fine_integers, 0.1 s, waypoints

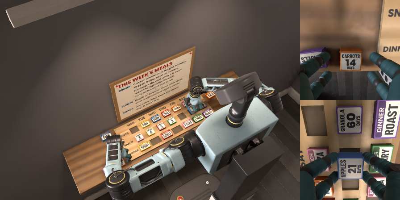R 399 -85 53, 0 0 -100, -100 1 0, 36, tips 19 -25 130, 19 27 131, -19 27 131, -19 -26 131. L 319 436 44, 0 -1 -100, -4 -100 1, 63, tips 19 39 131, 19 -40 131, -19 -39 131, -19 40 131. Base. Camera -304 565 1461, 51 -27 -82, -50 -87 -3
39930,-8451,5309,22094,-22308,-41,3595,1882,-2503,13047,1857,2712,13066,-1857,2660,13091,-1857,-2565,13076,31891,43613,4410,31346,-651,-53,6318,1856,3921,13062,1857,-4017,13081,-1857,-3935,13089,-1857,3951,13084,0,0,0

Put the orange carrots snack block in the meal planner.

39923,-8428,5318,22156,-22228,-46,2130,1879,-955,12555,1857,198,12216,-1857,240,12218,-1857,-187,12214,31832,43583,4384,31345,-649,-51,6075,1856,3680,13063,1857,-3749,13080,-1857,-3702,13089,-1857,3717,13085,0,-10,-4
